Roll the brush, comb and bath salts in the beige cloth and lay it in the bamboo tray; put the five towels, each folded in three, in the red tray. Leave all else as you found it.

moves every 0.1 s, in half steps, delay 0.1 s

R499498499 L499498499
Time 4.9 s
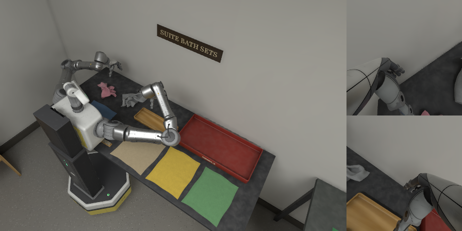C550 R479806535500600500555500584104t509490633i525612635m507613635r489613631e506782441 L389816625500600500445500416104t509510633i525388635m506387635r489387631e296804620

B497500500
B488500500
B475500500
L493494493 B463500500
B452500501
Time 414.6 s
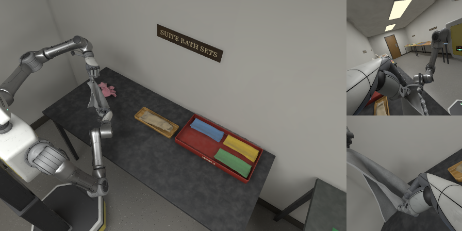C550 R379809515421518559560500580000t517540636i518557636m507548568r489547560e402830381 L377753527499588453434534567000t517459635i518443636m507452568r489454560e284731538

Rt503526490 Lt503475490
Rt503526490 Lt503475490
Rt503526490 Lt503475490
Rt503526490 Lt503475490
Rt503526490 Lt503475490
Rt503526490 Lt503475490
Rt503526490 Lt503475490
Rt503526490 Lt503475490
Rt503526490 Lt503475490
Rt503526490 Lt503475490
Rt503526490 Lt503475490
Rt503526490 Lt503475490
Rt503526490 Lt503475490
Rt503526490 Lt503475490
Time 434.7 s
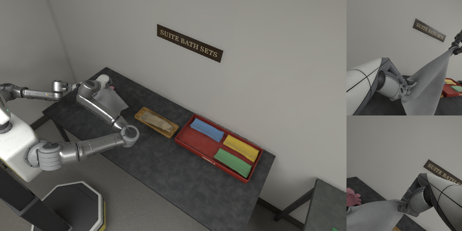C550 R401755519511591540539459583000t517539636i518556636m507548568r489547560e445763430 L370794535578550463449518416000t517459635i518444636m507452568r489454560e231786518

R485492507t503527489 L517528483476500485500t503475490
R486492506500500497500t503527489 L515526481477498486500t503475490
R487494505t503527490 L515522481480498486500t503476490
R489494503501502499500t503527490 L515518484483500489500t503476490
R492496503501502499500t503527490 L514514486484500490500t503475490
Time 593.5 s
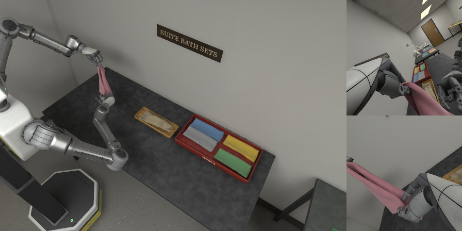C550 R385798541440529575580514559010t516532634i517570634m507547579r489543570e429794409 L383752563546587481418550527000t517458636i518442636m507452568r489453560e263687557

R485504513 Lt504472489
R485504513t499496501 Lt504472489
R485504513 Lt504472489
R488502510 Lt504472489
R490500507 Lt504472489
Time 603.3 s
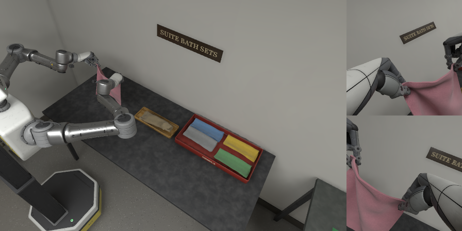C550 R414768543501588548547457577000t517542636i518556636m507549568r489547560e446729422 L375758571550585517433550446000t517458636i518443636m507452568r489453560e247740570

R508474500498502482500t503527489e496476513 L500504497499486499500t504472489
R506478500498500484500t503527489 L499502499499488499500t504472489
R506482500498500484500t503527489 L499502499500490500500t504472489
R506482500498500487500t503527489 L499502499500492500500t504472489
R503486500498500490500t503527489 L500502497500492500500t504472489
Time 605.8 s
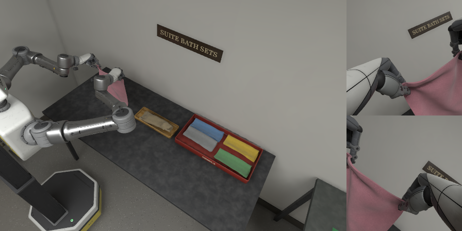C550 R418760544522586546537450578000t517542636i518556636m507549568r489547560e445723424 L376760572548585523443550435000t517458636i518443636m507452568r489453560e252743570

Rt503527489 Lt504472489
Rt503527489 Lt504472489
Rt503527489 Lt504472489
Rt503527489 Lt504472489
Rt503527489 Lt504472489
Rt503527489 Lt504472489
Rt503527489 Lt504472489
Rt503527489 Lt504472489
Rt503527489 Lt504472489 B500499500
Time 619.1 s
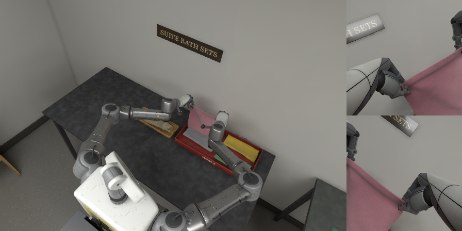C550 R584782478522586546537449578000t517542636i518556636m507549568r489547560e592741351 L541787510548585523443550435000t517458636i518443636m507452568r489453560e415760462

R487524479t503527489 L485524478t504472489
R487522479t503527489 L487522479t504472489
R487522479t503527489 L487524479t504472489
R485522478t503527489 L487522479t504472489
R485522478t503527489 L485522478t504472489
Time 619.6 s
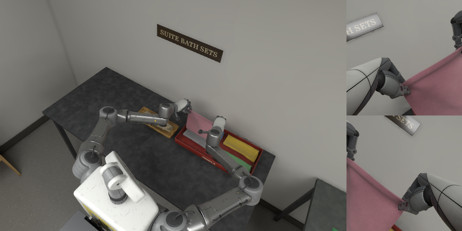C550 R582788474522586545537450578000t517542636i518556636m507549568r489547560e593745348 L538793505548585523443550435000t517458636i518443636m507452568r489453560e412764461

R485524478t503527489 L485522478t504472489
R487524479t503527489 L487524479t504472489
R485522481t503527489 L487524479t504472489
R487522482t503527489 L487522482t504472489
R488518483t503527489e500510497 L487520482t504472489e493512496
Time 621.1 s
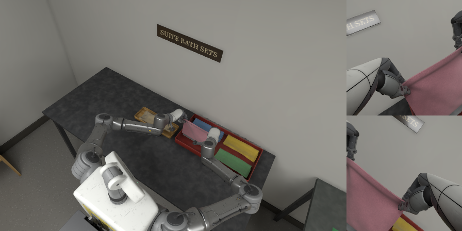C550 R575802464522586545537450578000t517542636i518556636m507549568r489547560e595755343 L531806495548585523443550435000t517458636i518443636m507452568r489453560e404775457

Rt503527489 Lt504472489
Rt503527489 Lt504472489
Rt503527489 Lt504472489
Rt503527489 Lt504472489
Rt503527489 Lt504472489
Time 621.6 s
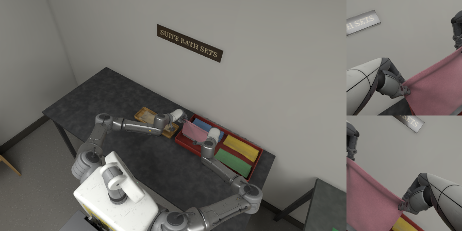C550 R575802464522586545537450578000t517542636i518556636m507549568r489547560e595755343 L531806495548585523443550435000t517458636i518443636m507452568r489453560e404776457

Rt503527489 Lt504472489
Rt503527489 Lt504472489
Rt503527489 L497498497t504472489
Rt503527489 Lt504472489
R501498501t503527489 L499498499t504472489
R503500506t503527489 L501500501t504472489
R506504511t503527489 L504502504t504472489
R509506514t503527489 L504506507t504472489
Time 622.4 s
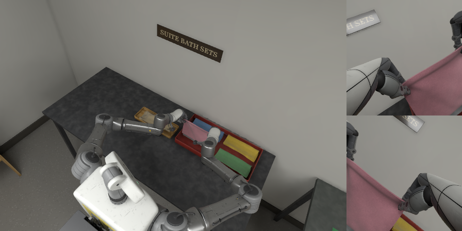C550 R576802465522586545537450578000t517542636i518556636m507549568r489547560e594755343 L532806496548585523443550435000t517458636i518443636m507452568r489453560e404776457

R515508519t503527489 L509508511t504472489
R518510525t503527489e489504520 L513510518t504472489
R521512531t503527489 L518512525t504472489
R521514531500500500500t503527489 L519516532t504472489
R521518531t503527489 L522516532500500500500t504472489
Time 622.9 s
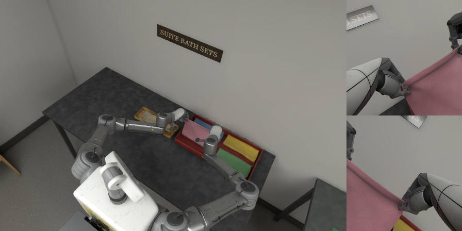C550 R580805472522587545537450579000t517542636i518556636m507549568r489547560e592756347 L535809501548585523443550435000t517458636i518443636m507452568r489453560e408777456

R522518529t503527489 L522516532t504472489
R519518526500500500500t503527489 L521518531500500500500t504472489
R518518525t503527489 L518520528t504472489
R516522524t503527489e479516527 L515522525t504472489
R515526522t503527489 L515524522t504472489
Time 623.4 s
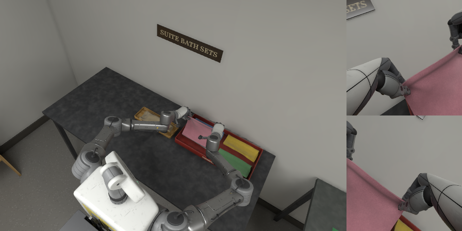C550 R586811480521587544537451579000t517542636i518556636m507549568r489547560e588760353 L541815509548585522442549435000t517458636i518443636m507452568r489453560e417779455

R515528522500500500500t503527489 L515528522500500500500t504472489
R513530521t503527489 L515530519t504472489
R512528517t503527489 L510530518500498500500t504472489
R510528512t503527489 L509528514t504472489
R507522510t503527489 L506522508t504472489
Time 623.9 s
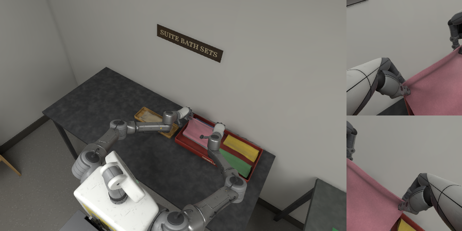C550 R590820486521587544537451579000t517542636i518556636m507549568r489547560e582767358 L545824516547585522442549434000t517458636i518443636m507452568r489453560e427784451

R504516507t503527489 L504516507500500500500t504472489
R502510504500500500500t503527489 L502512504t504472489
R501508501t503527489 L501508501t504472489
R500506497t503527489 L499506499t504472489
R494506492t503527489 L496504493t504472489
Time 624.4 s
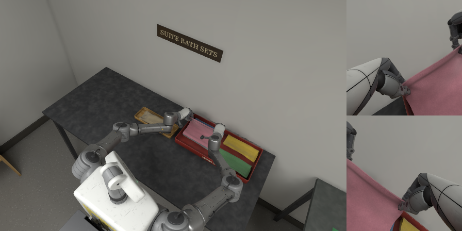C550 R591824488521587544537451579000t517542636i518556636m507549568r489547560e580769360 L546828517547585522442549434000t517458636i518443636m507452568r489453560e430785450

R490510485503500500500t503527489 L491506486501500499500t504472489e497510494
R485516478504500498500t503527489 L485512481503500497500t504472489
R484522473504500498500t503527489e500522486 L484520476504500498500t504472489
R481526471504500498500t503527489 L482522475503500497500t504472489
R481528471504500498500t503527489 L484524473503500497500t504472489
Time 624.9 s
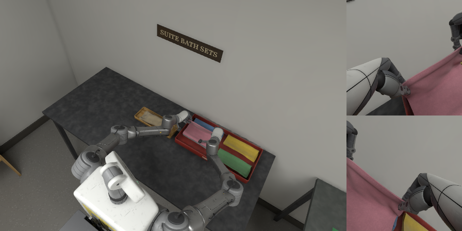C550 R588828483522586546537449578000t517542636i518556636m507549568r489547560e581773356 L543832513548585524443551436000t517458636i518443636m507452568r489453560e426790448

R479530469504500498500t503527489 L482524475504500496500t504472489
R481528471504500498500t503527489 L484522476t504472489
R481530471503500497500t503527489 L484522479503500497500t504472489
R481532471504500498500t503527489 L487524479503500497500t504472489
R481532474504500498500t503527489 L485524478503500497500t504472489
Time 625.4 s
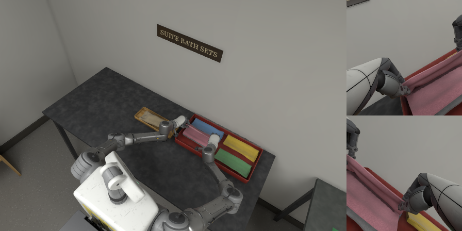C550 R583836476523584549536446576000t517542636i518556636m507549568r489547560e581781350 L540838508550583526444554437000t517458636i518443636m507452568r489453560e422800441

R484528476t503527489e493522490 L487520482503500497500t504472489
R487522482501500499500t503527489e494514494 L491514486t504472489
R491514486t503527489e494512497 L494510492501500499500t504472489
R494510492501500499500t503527489e493510499 L494506494t504472489
R497502494t503527489 Lt504472489
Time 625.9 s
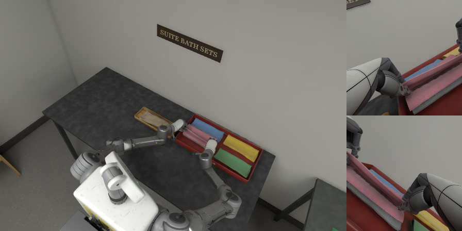C550 R580843471524583550536444575000t517542636i518556636m507549568r489547560e580786346 L538843504551581527445556438000t517458636i518443636m507452568r489453560e420807435

Rt503527489 Lt504472489
Rt503527489 Lt504472489
Rt503527489 Lt504472489
Rt503527489 Lt504472489
R499498499t503527489 Lt504472489
Rt503524491i504478491m500500501 Lt503475490i504523490m500500501
R499496499t501510495i502492496m500499505r500498504 Lt501489495i502509496m500501505r500502504
R499494499t499493498i499510500m500499506r500497507 L497494497t499507498i499491499m500501506r500503508
R497492497t498487499i498518500m500498509r500496508 L498492496t498514499i498483500m500502509r500501508
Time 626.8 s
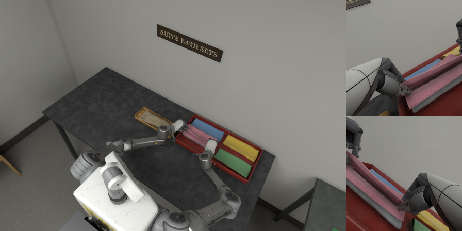C550 R580843471524583550535444575000t517540636i518555636m507548571r489546562e580787346 L537843504551581527445556438000t517458635i518442636m507452571r489455563e420807435

R496492496t498487499i498521499m500499508r500498507 L497492494t498516499i498483499m500502505r500501506
R497492494i498514499r500500505 L497492494t498511500i499489500m500501504r500501504
R497492494t500497500i500504500 L494492494t500503500i500498500m500500502
R497492494i500499500 L496492493i500501500
R496492493 L493492490m500499502
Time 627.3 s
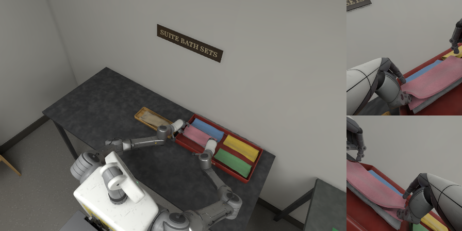C550 R580842471524583551535444575018t515527634i516576635m507547580r489543571e580786345 L537842503551581527445556438017t515473634i516425636m507454578r489457571e419807436

R494490492 L491490486
R493490487i500499500 L488490483
R490488485 L487488482e485496505
R490486485 L485488481e482494507
R488480483 L485484478e480494506
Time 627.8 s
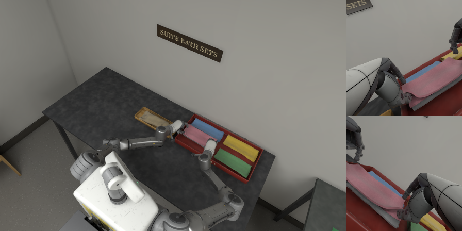C550 R578839468524583551535444575017t515528634i516574635m507547580r489544572e582785343 L534839500552581527445556438017t515472634i517426635m507453580r489457571e414806436

R488476483 L484478476e479492508
R490470485 L487470476e479486513
R490466485 L487466479e481482517
R491462486 L488460483e482480519
R491462489 L490460488e485478519
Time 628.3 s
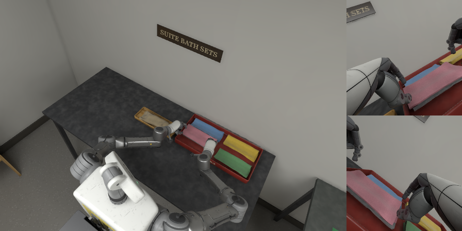C550 R576832464525583551535444575017t515528634i517574635m507547580r489544572e585782340 L531833494551581527445556438017t515472634i517426635m507453580r489457571e407804439

R493464490 L493462487e489478517
R494472492 L496470490e495484514
Le500490508
R498494496 L499494499
hold
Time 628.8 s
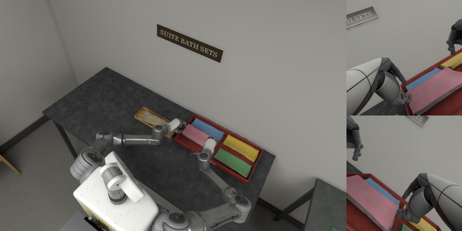C550 R574826462524583551535444575017t515528634i517574635m507547580r489544572e588778339 L530826492552581527445556438017t515472634i517426635m507453580r489457571e404799443

R499498499
R497496497t500497500i500503500 L498494496t500503500i500497500
R497488494t499493500i500507500 L496488493t499507500i500493500
R494476489t499490499i500510500 L491478489t499510500i500490500
R490464482t498489499i499511500 L485466483t498511500i499489500
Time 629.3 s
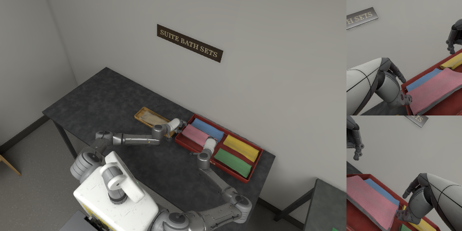C550 R574825462525583550535444575023t514523634i517579635m507547580r489544572e588778339 L529825492551581527445556438023t514477634i517421635m507453580r489457571e403799443

R485454472t498489500i499511500e517472488 L480454478t498511499i499489500
R485446464t498489500i500511500e522466483 L474444472t498511499i500489500
R485442458t498489500i500511500e522466480 L468440470t498511500i500489500
R482444455t498489500i500510500e521470475 L465444467t498511500i500489500
R485448452503500500500t498489500i500510500e518474473 L461448466504498501500t498511500i500489500
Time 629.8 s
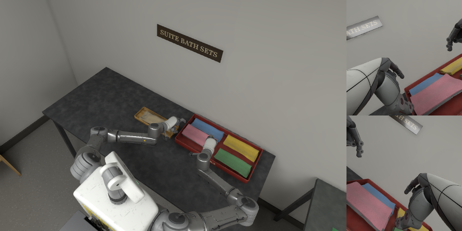C550 R571812453524583551535444575049t511506634i516597635m507547580r489544572e593771334 L523812486552581527445556438050t511494634i516404635m507453580r489457571e396793447

R486452448504500498500t498489500i500510500 L458452466509494503500t498511500i500490500
R487456444506500497500t498490499i500510499 L455454466513492504500t498511499i500490499
R490458438506500497500t499493499i501507499 L450458466513490504500e472486501
R494462436506500497500 L445460467513490504500i501497499
R496464435506500497500 L444464469513492504500
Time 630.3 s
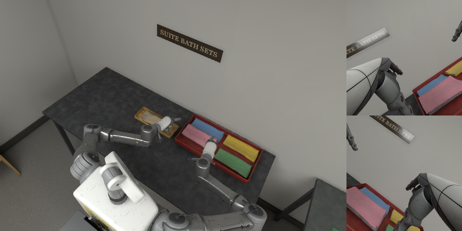C550 R568800439526580554534440572073t509490633i516612634m507547580r489544572e598766324 L511800477548579538448560440072t509510633i516389634m507453580r489457571e387789447

R496472438506500497500e513482452 L446472473513492504500
R499476446506500497500 L453478477510494504500
R500484459504500498500 L463484484507494504500
R499492472 L476490491506496503500
R498494484501500499500 L487494493
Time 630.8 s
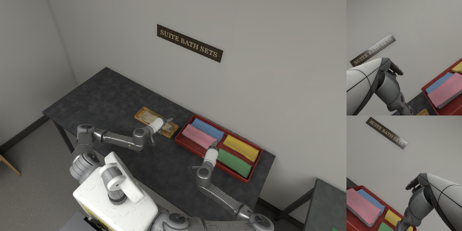C550 R568794426527577558533436569074t509490633i517612634m507547580r489544572e601762312 L499794472543577547449564442072t509510633i517391635m507453580r489457571e378787446

hold
hold
hold
hold
hold
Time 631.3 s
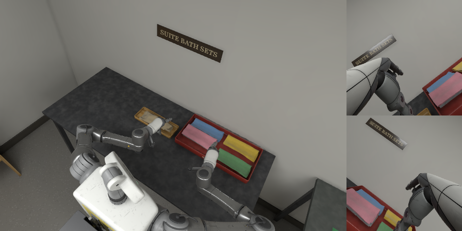C550 R568794425528576558532436569074t509490633i517612634m507547580r489544572e601762310 L498794471542577548449564442072t509510633i517391635m507453580r489457571e378787445

hold
hold
hold
hold
hold
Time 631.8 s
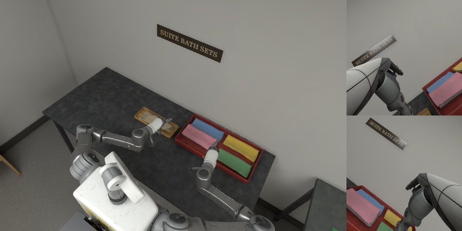C550 R567794425528576558533436569074t509490633i517612634m507547580r489544572e601761310 L498794471542577548449564442072t509510633i517391635m507453580r489457571e378787445

done
